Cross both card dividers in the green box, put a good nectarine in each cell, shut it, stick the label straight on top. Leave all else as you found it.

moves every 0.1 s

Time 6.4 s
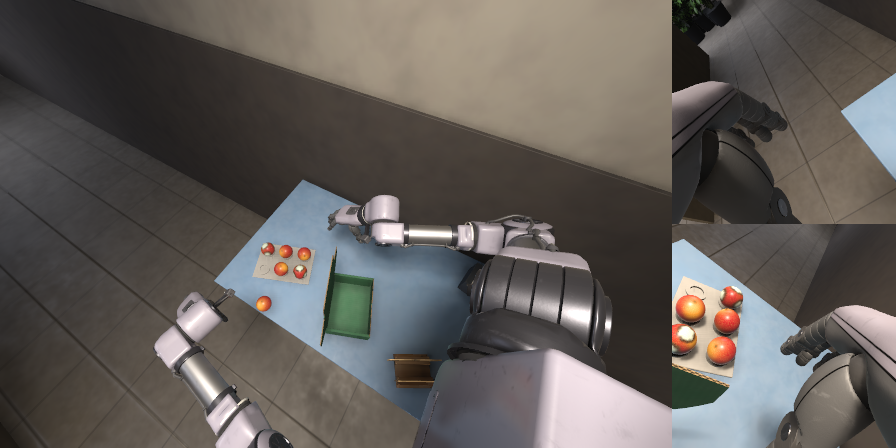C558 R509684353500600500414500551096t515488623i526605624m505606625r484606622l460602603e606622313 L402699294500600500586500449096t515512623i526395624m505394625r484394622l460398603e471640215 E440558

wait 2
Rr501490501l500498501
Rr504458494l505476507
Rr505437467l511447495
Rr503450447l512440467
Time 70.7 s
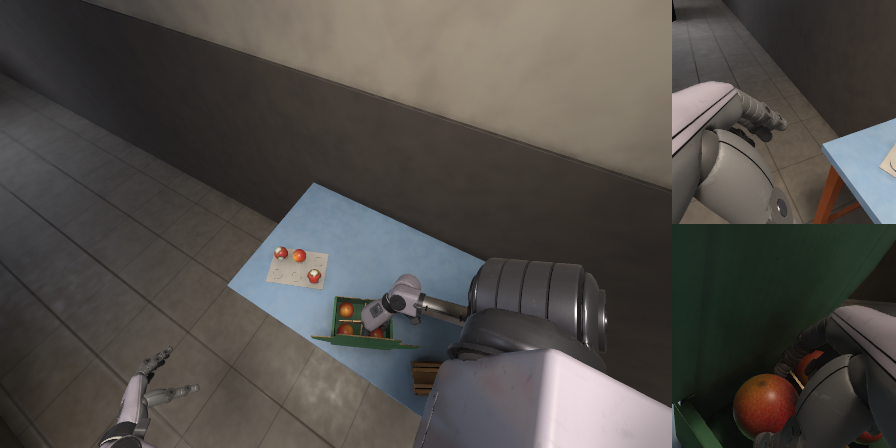C559 R531727280506597478406498465032t514513624i523575625m505544563r488542556l472539552e607637265 L404672252537581546579499439096t515512623i526395624m505394625r484394622l460398603e478653184 E440558

R501522499t503512499m500501500r500501500l500501499
R500520500t502509499i499492499
R500513500t501503500i500497500m500499500r500499500l500500501
Rt499500500i500501500m500499500r500499500l500499501
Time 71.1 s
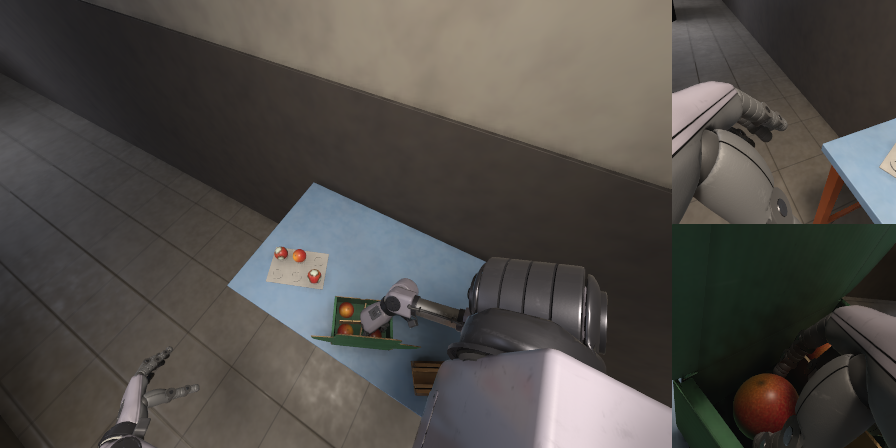C559 R531734280506597478406498465032t515513624i523576626m505545563r488543556l472540551e603641264 L404672252537581546579499439096t515512623i526395624m505394625r484394622l460398603e478653184 E440558

Rt499499500
Rt499499500i500501500
Rt500498500i500501500
Rt500496500i500503500
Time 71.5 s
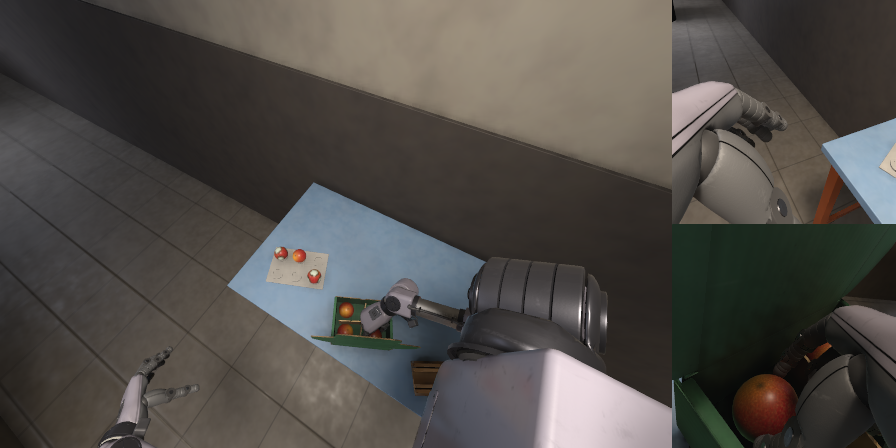C559 R532734280506597478406498465035t514511624i523578626m505544563r488542556l472539552e603641264 L404672252537581546579499439096t515512623i526395624m505394625r484394622l460398603e478654184 E440558

Rt501495500i501507500m500500503r500499503l500499502
Rt501497500i501505500m500499506r500499505l500499504
Rt501500500m500498507r500499505l500499505
R500498500m500500506r500499506l500499505
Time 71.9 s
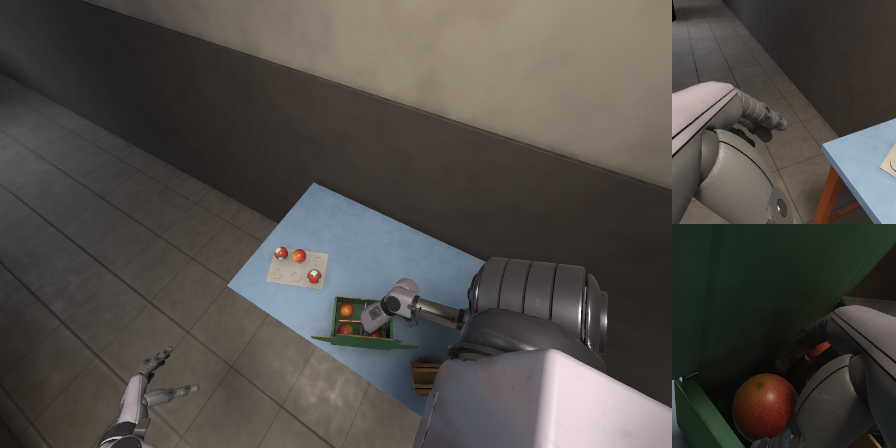C559 R532734280507597478406498465040t515508624i524583626m505542569r489541561l473538556e603641264 L404672252537581546579499439096t515512623i526395624m505394625r484394622l460398603e478653184 E440558

R500485500m500501505r500499505
R500471502t500501500m500501504l500500502
R500460509500501500500r500500502
R496459518500503500500t500498500i500503500
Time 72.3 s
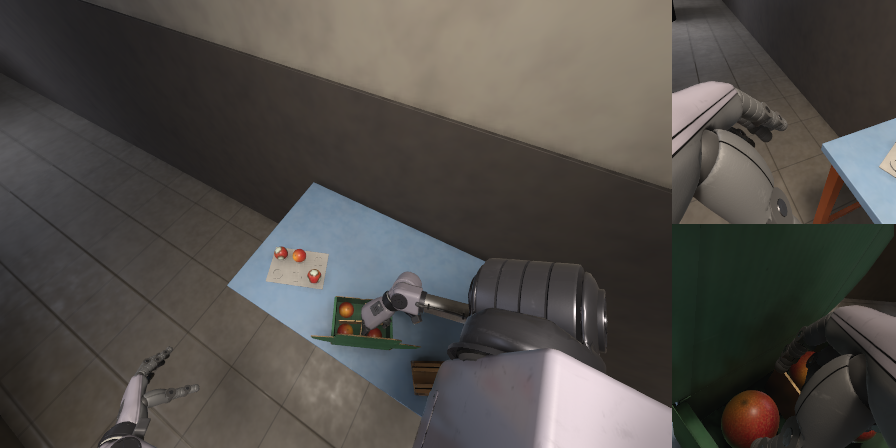C559 R531721282506597478406498466040t515509624i524583626m505544574r489540566l473538559e609636266 L404672252537581546579499439096t515512623i526395624m505394625r484394622l460398603e478653184 E440558

R484470529501509500500t500496500i500504500
R470485537503515499500
R461495541504518499500t500498500i500502500
R460500540504519499500
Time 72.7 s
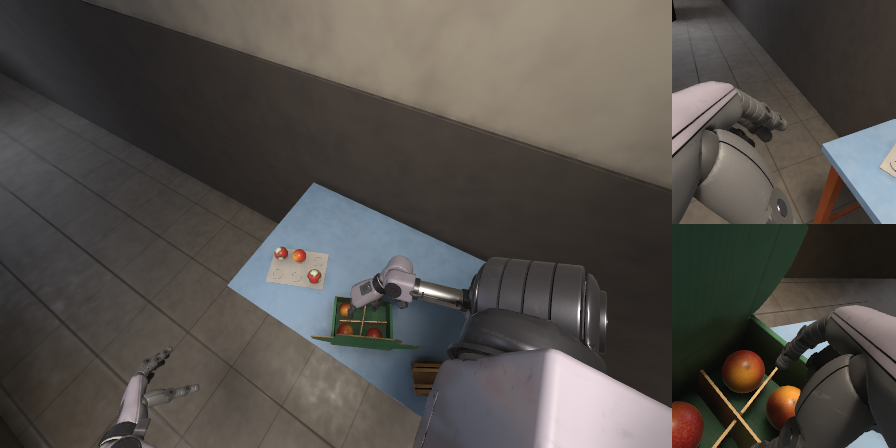C559 R521715295504598480402500482045t515505624i524587626m505544574r489540566l473538559e608637275 L404672252537581546579499439096t515512623i526395624m505394625r484394622l460398603e478653184 E440558

R460502541504520499500
R459502541504521499500
R459502541504520499500
R459502541504520498500
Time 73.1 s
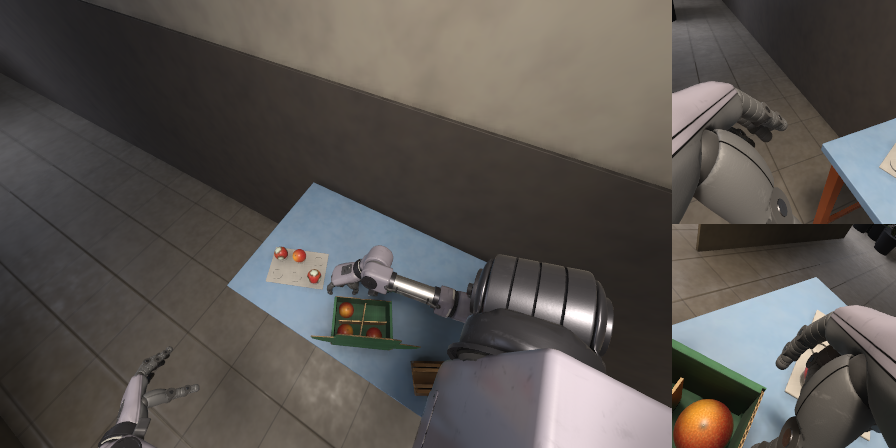C559 R503716315500599485401502514045t515505624i524587626m505544574r489540566l473538559e593646276 L404672252537581546579499439096t515512623i526395624m505394625r484394622l460398603e478654184 E440558

R460502539505520498500
R459502539505520499500
R459502539505520499500
R459502541505520498500
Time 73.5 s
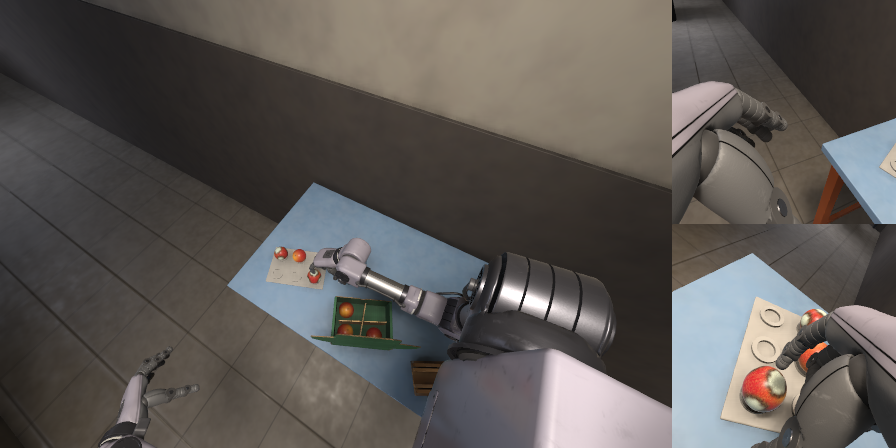C559 R486717331499600490409503542045t515505624i524587626m505544574r489540566l473538559e574653277 L404672252537581546579499439096t515512623i526395624m505394625r484394622l460398603e478653184 E440558

R458502541505521498500
R458502540504520498500
R459502539504520498500
R460501539505520498500
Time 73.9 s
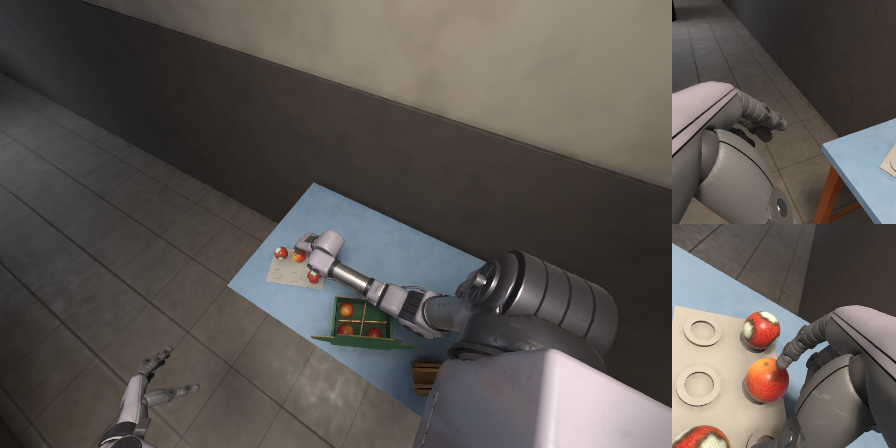C559 R469717348499600495425502566045t515505624i524587626m505544574r489540566l473538559e551655281 L404672252536581546579499439096t515512623i526395624m505394625r484394622l460398603e478654184 E440558

R465501533505517499500
R472502527504513499500
R484502515502507499500
hold
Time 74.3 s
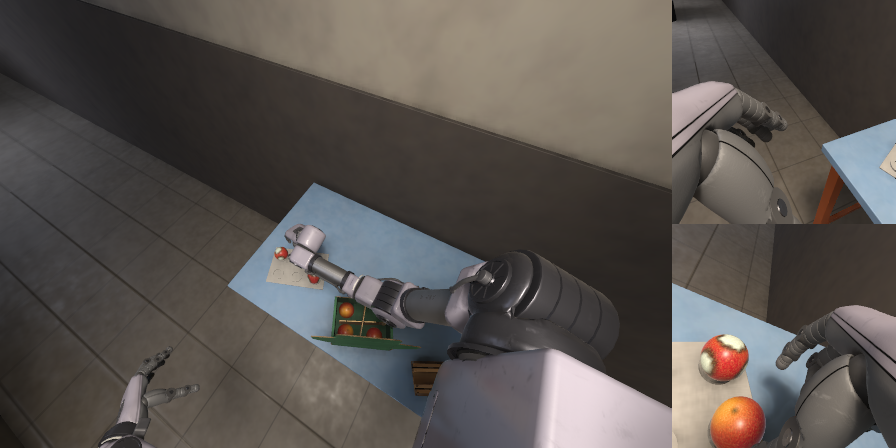C559 R460717358500600499436501577045t515505624i524587626m505544574r489540566l473538559e535652286 L404672252537581546579499439096t515512623i526395624m505394625r484394622l460398603e478654184 E440558

hold
hold
R500513500501501500500t500501500i500498500
R500525499i500499500
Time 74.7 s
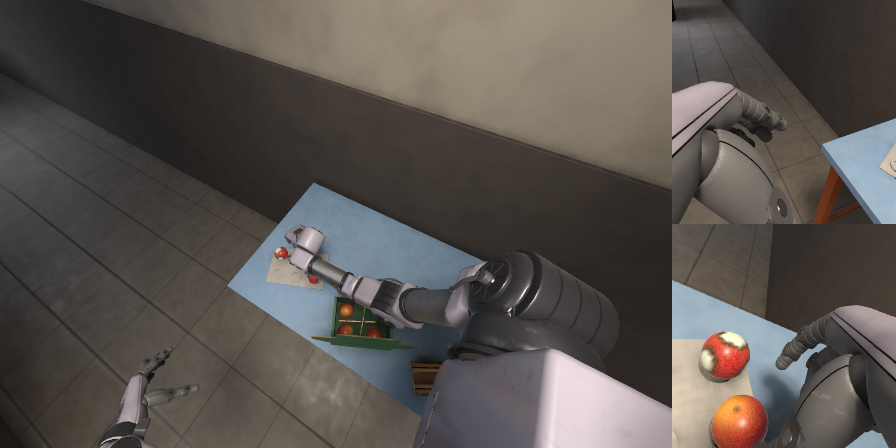C559 R460721358500600500437500577045t515505624i524586626m505544574r489540566l473538559e534652286 L404672252537581546579499439096t515512623i526395624m505394625r484394622l460398603e478654184 E440558

R501530498t500505500i499494500m500500499r500500499
R500527499t500501500i500499500m500500501r500500501
R501523501i500499500r500500501
R500519500t500501500i500501500m500500501
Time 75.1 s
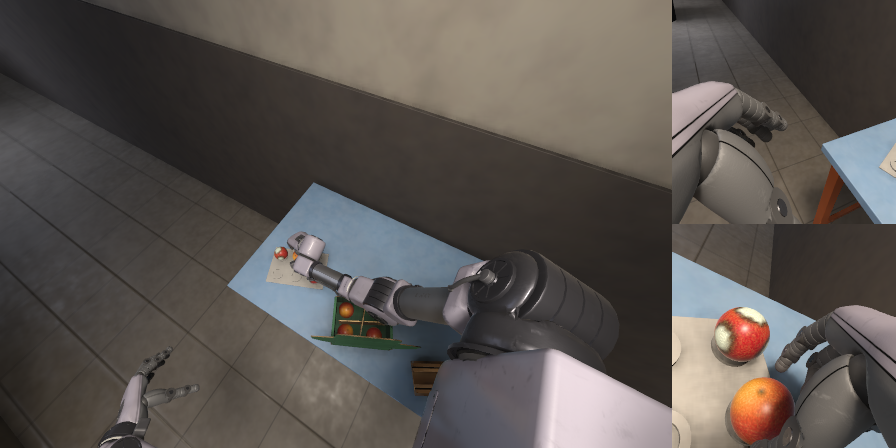C559 R460732357500600500437500577042t515507624i524584626m505544575r489540567l473538559e530650288 L404672252537581546579499439096t515512623i526395624m505394625r484394622l460398603e478653184 E440558

R500511500t500501500
Rr500500499
hold
Ri500498500
Rt500504500i500495500
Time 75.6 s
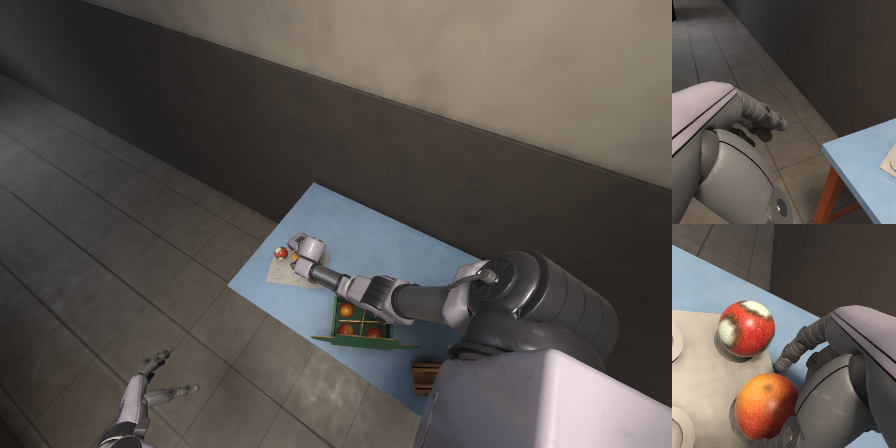C559 R460734357500600500437500577041t515508624i524584626m505544575r489540566l473538559e528650289 L404672252537581546579499439096t515512623i526395624m505394625r484394622l460398603e478653184 E440558

hold
Ri500495500
Rt500498500i500495500
Rt500499500i500499500
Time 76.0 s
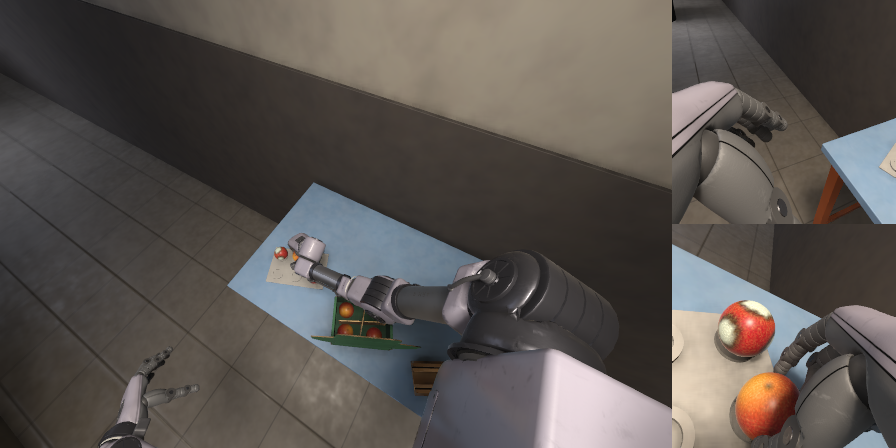C559 R460734357500600500437500577036t515510624i523578626m505544575r489540566l473538559e528650289 L404672252537581546579499439096t515512623i526395624m505394625r484394622l460398603e478653184 E440558

Rt501505500i500496500m500500499
Rt501510500i500492499m500500497r500500497l500500498
Rt500512499i499489498
Rm500500497r500500497l500500497
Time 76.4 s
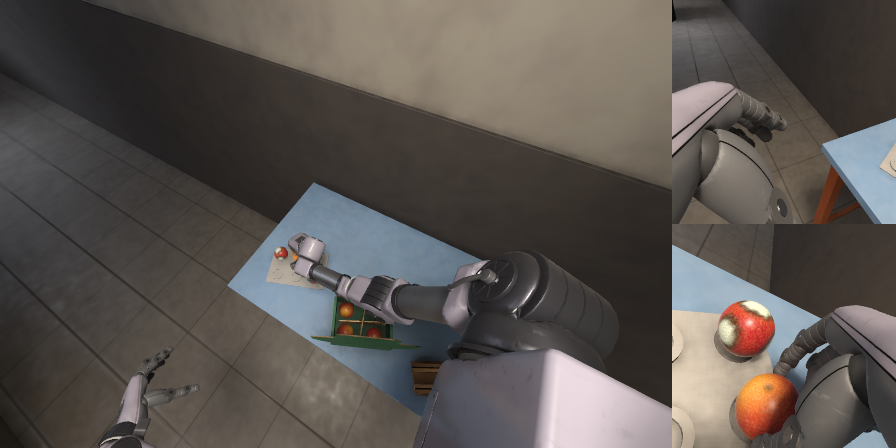C559 R460734357500600500437500577033t515512624i523577626m505544572r489540563l473538558e528650289 L404672252537581546579499439096t515512623i526395624m505394625r484394622l460398603e478653184 E440558

R500497501t501512499i499488498m500500497r500500497
R501484500t502512499i499488498m500500497l500500498
R503471499500499500500m500500497r500500497l500500498
R513465491501494500500t502512499m500500497r500501497l500500498
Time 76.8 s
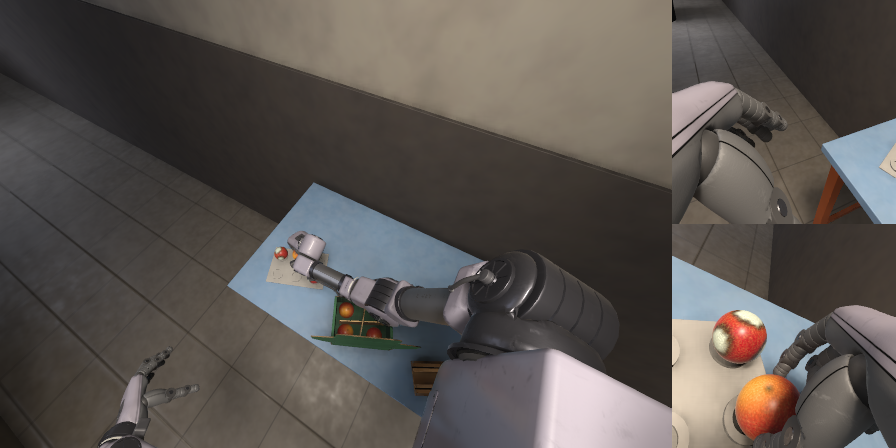C559 R461728357500600500436500577032t514513624i523575625m505544569r489540560l473538555e532651287 L404672252537581546579499439096t515512623i526395624m505394625r484394622l460398603e478653184 E440558

R524467483501488500500
R535471476501483501500m500500497r500501498l500501498
R539475473501480501500
R540479472501480500500m500500497r500501498l500501498
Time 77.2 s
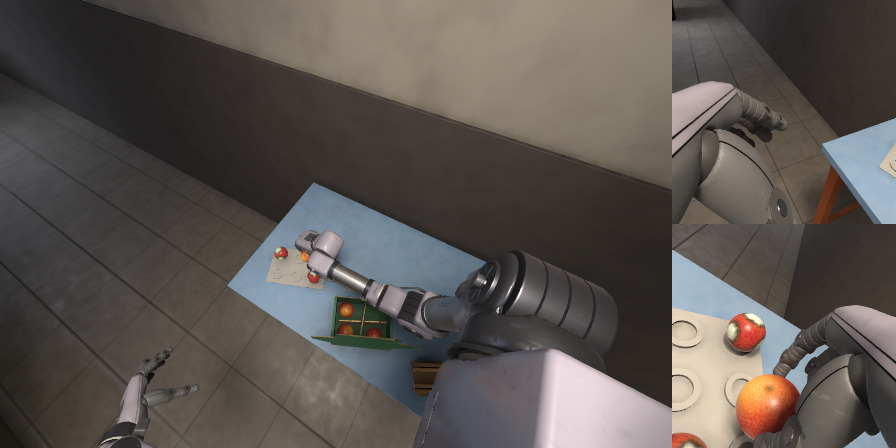C559 R473715349499600503421498562032t514513624i523575625m505544565r488541557l473539553e553655280 L404672252537581546579499439096t515512623i526395624m505394625r484394622l460398603e478653184 E440558

R539481471501480500500
R540483471501480501500
R541485470501480501500m500501499r500501500l500501499
R541487470501480500500
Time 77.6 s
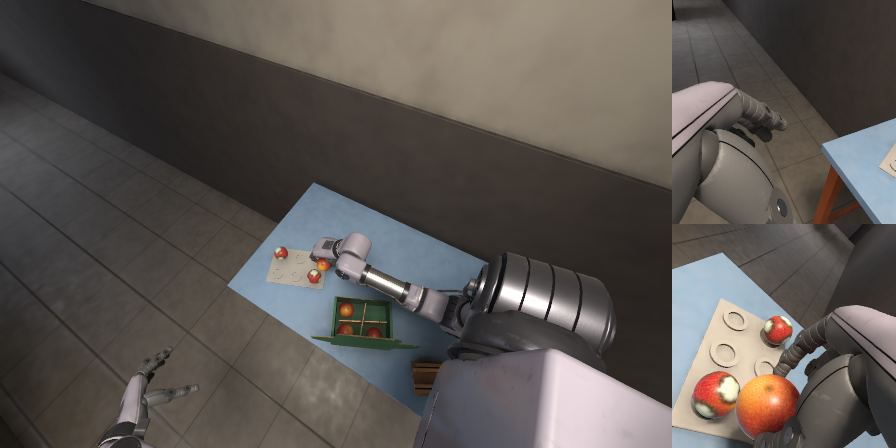C559 R490708336497600505407496538032t514513624i523575625m505544563r488542556l472539551e578652278 L404672252537581546579499439096t515512623i526395624m505394625r484394622l460398603e478653184 E440558

R541489469501479500500
R541493469501479500500
R540496469502480500500
R538499469502480500500
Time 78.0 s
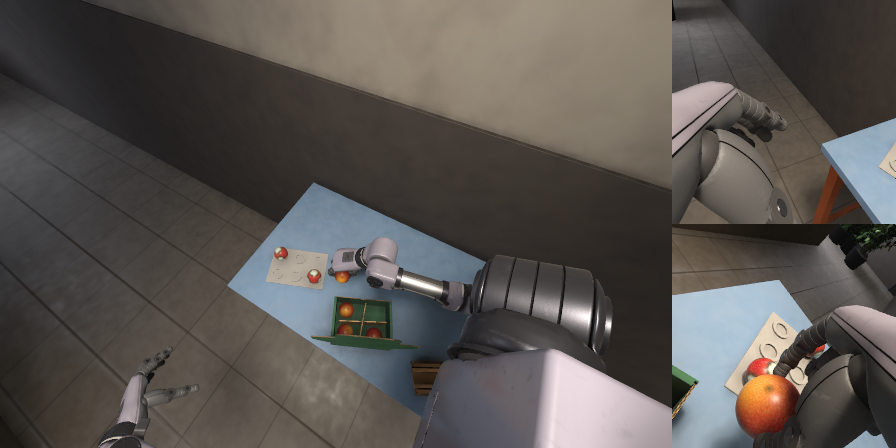C559 R506704323496600507401495509032t514513624i523575625m505545563r488543556l472540551e600641279 L404672252537581546579499439096t515512623i526395624m505394625r484394622l460398603e478653184 E440558

R537502469501481500500
R536506470501481500500
R535509469502480500500
R532512470502480500500
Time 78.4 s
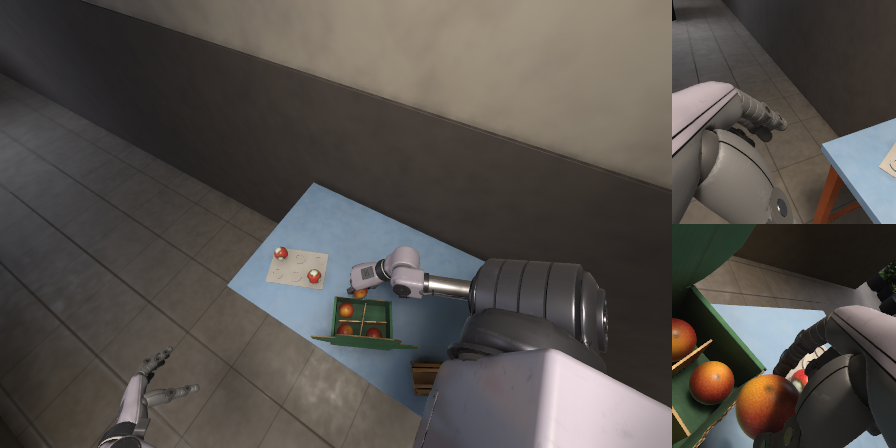C559 R521706311494599509402496481032t514513624i523575625m505545563r488543556l472540551e615629280 L404672252537581546579499439096t515512623i526395624m505394625r484394622l460398603e478653184 E440558

R531513471502481500500
R527512475501483500500
R521509480501487500500
R511505489500493500500
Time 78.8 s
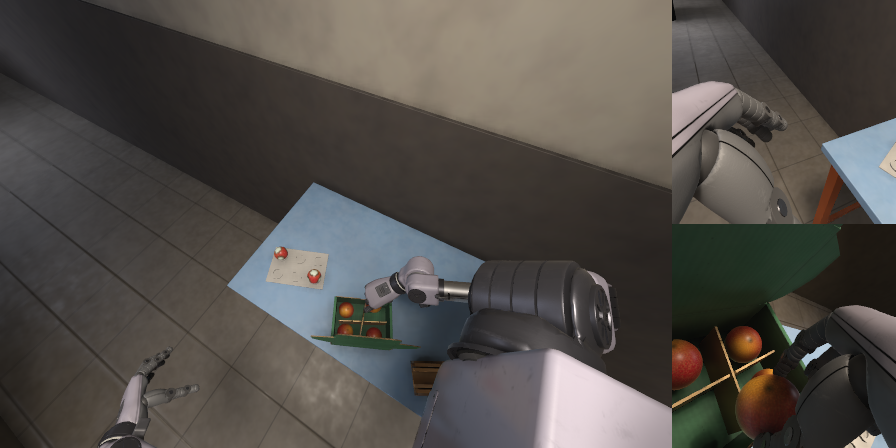C559 R532711300491599510409496458032t514513624i523575625m505545563r488543556l472540551e620623279 L404672252537581546579499439096t515512623i526395624m505394625r484394622l460398603e478653184 E440558

R504502496500497500500
hold
hold
R501513501499500499500
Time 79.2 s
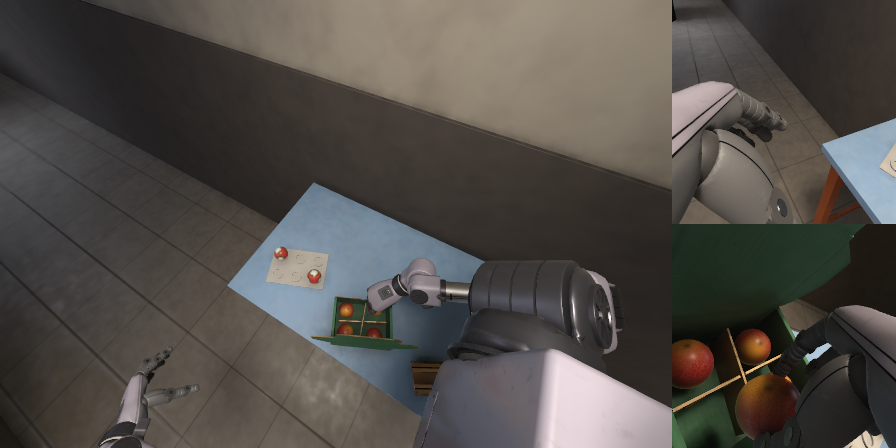C559 R533711299491599510411496456032t514513624i523575625m505545563r488543556l472540551e621622279 L404672252537581546579499439096t515512623i526395624m505394625r484394622l460398603e478654184 E440558

R503526501
R502532500
R501531500
R500527500
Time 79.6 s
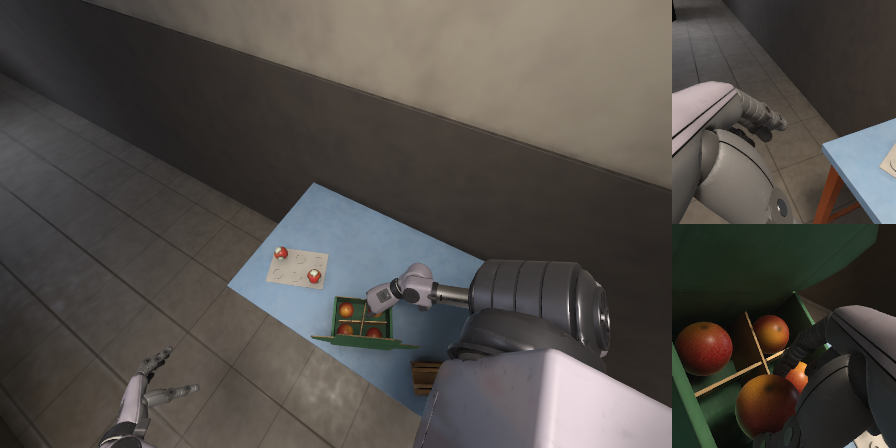C559 R534723299492599509411497455032t514513624i523575625m505545563r488543556l472540551e615630274 L404672252537581546579499439096t515512623i526395624m505394625r484394622l460398603e478653184 E440558

R500524500t503512499
R501521500
R500519500t502509499i499491499
R500512500t500503500i500497500
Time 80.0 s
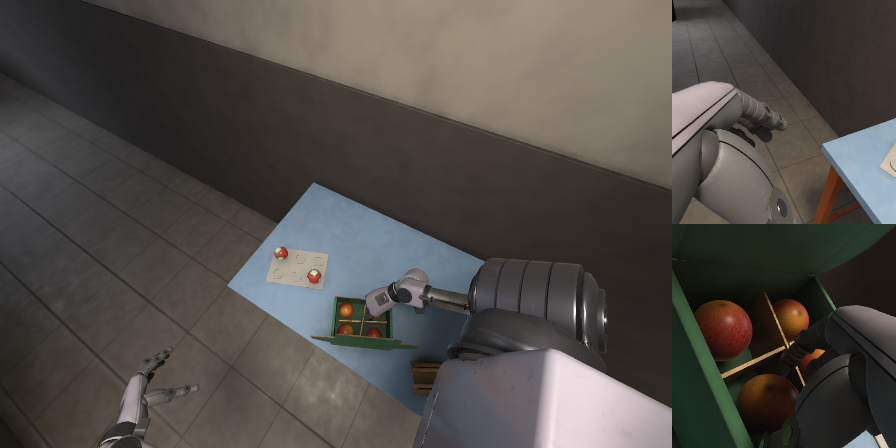C559 R534732299492599509411497455032t515513624i523575625m505545563r488543556l472540551e610635272 L404672252537581546579499439096t515512623i526395624m505394625r484394622l460398603e478653184 E440558

R500504500t499500500i500501500
Rt499499500
Rt499499500i500501500
Rt500498500i500501500
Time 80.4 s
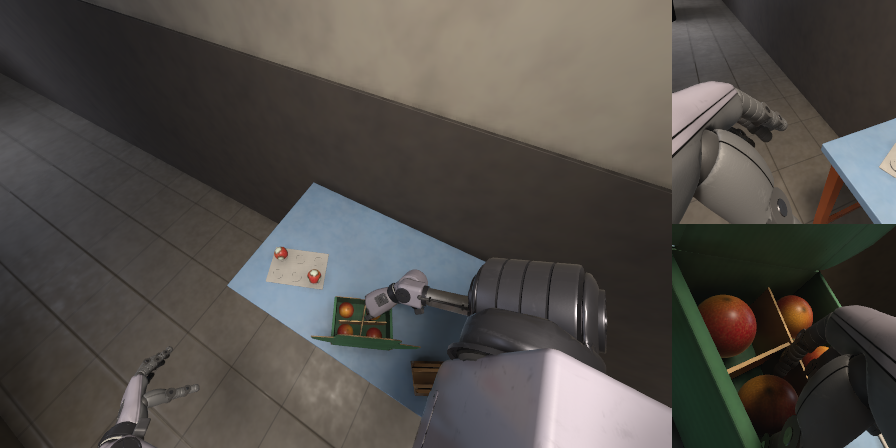C559 R534734299492599509411497455034t514512624i523577626m505545563r488543556l472540551e609635272 L404672252537581546579499439096t515512623i526395624m505394625r484394622l460398603e478654184 E440558

Rt500497500i500503500
Rt500496500i500506500m500499503r500499503l500499502
Rm500499507r500499505l501498505
Rt501500500m500498507r500499505l501498506
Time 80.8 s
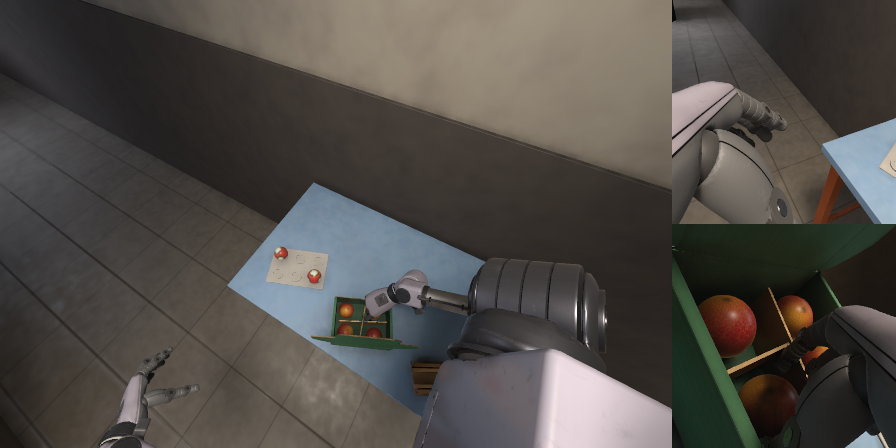C559 R534733299492599509411497455040t514508625i524582626m505544566r488542559l473539553e609635272 L404672252537581546579499439096t515512623i526395624m505394625r484394622l460398603e478653184 E440558

R500498500m500500506r500499505l500499505
R500489500m500500505r500499504l500500504
R500478500r500499504
R500469500
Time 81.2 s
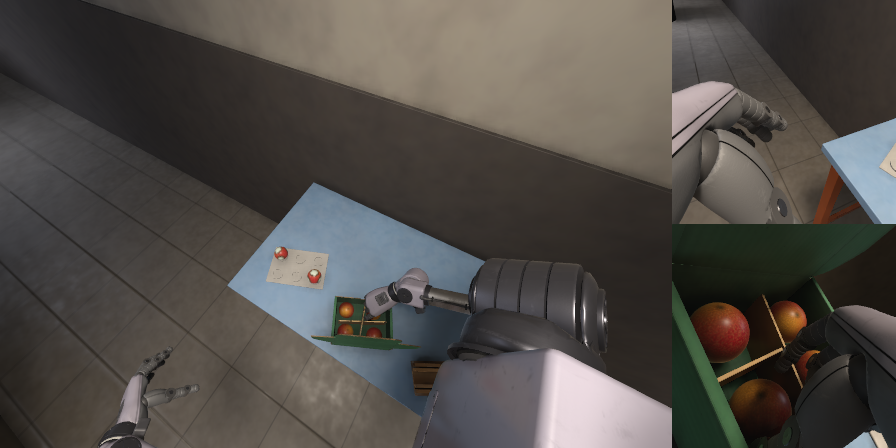C559 R534729299492599509410497456039t515509624i524583626m505543573r489541565l473538559e612633272 L404672252537581546579499439096t515512623i526395624m505394625r484394622l460398603e478653184 E440558

R500465500
R500467500
R500474501
R500485500
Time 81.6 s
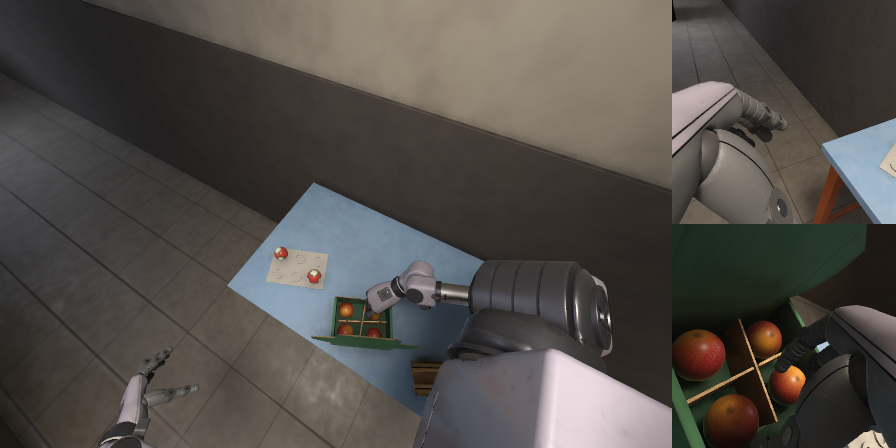C559 R534716299492599509410497456039t515509624i524583626m505543574r489540566l473538559e619625277 L404672252537581546579499439096t515512623i526395624m505394625r484394622l460398603e478653184 E440558

R500494500
hold
hold
hold
Lr500502500
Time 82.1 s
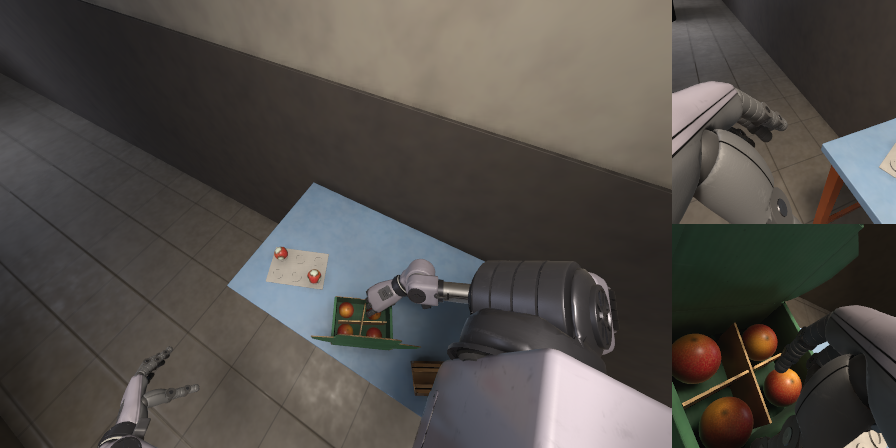C559 R534714299492599509410497456039t515509624i524583626m505543574r489540566l473538559e620624278 L404672252537581546579499439096t515512623i526395624m505394625r484394622l460398603e478653184 E440558

Lr502520501l502508504
Lr504552487l508536505
Lr505561457l512560485
Lr503541447l510552457
